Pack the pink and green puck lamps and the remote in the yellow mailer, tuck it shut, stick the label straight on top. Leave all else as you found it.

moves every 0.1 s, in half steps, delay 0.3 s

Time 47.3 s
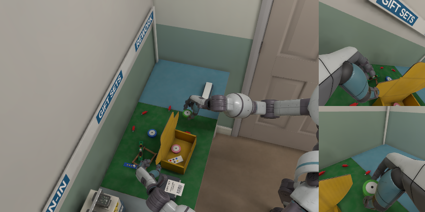C552 R518883539452587488473499596031t523523653i522593655m509556579e643899550 L469871446531556577593500462034t522469653i530415655m506415654e566868328

R453502401498522501500e427492410
R449502412500522503500e429486413
R450500422500520503500e438482421
R462500440500514503500e454484437
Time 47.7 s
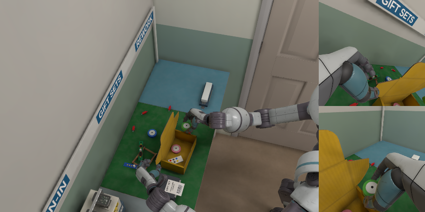C552 R515883514449586494487500599031t523523653i522593655m509556579e631901534 L469871446531556577593501462034t522469653i530415655m506415654e566868328

R475500458501510502500e470488455
R487502482500506500500e485494479
R495498494
Rt500509499i501489498
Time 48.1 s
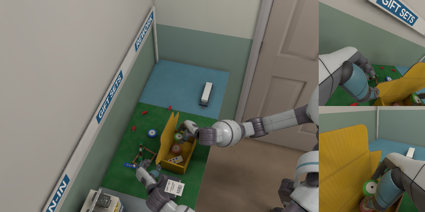C552 R504883497447585501501500600031t523523653i522593655m509556579e617898517 L469871446531556577593500462034t522469653i530415655m506415654e566868328

hold
R500504500
R497518503499500496500
R491534505499500493500
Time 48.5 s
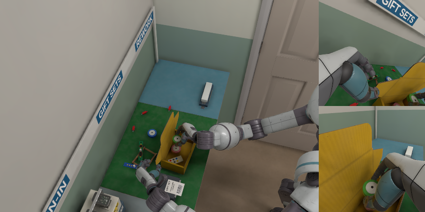C552 R502883495447585502504500600031t523523653i522593655m509556579e615897515 L469871446531556577593500462034t522469653i530415655m506415654e566868328

R487548506499500490500
R488558505499500490500
R494558502499500493500e510508499
R498552501
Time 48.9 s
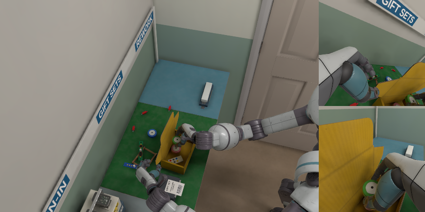C552 R502887495450586502504500600031t522522653i522592655m509556579e616897514 L469871446531556577593501462034t522469653i530415655m506415654e566868328

R498540501
R500532500
R500524500
R502522499
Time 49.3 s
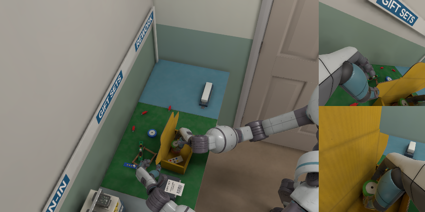C552 R500899496454589502504500600031t522522653i522592655m509556579e617899513 L469871446531556577593500462034t522469653i530415655m506415654e566868328

hold
R500504500t500508499i501493499
Rt500503500i500498500
Rt500499500i500501500
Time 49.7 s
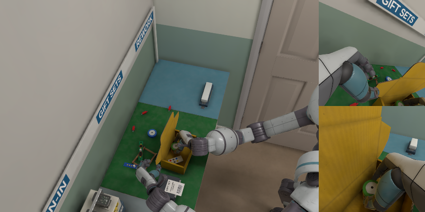C552 R500905496454589502504500600031t522522653i522592655m509556579e620901512 L469871446531556577593500462034t522469653i530415655m506415654e566868328

hold
Rt500499500
Rt500499500i500501500
Rt500497500i500503500
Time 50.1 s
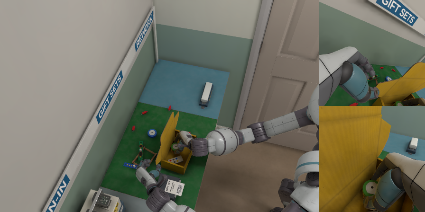C552 R500906496454589502504500600032t522522653i521593655m509556579e620902512 L469871446531556577593500462034t522469653i530415655m506415654e566868328

Rt501496500i500504500
Rt500498500m500499503
Rm500499507
R500496500t499501500m500500507
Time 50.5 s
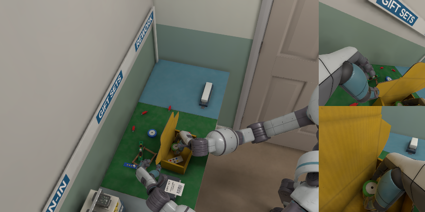C552 R500906496454589502504500600035t522520653i521595655m509556579e620902512 L469871446531556577593500462034t522469653i530415655m506415654e566868328

R500482500m500500508
R500466500m500500507e487488506
R502456499m500499505e484484509
R504450499501500502500m500500503
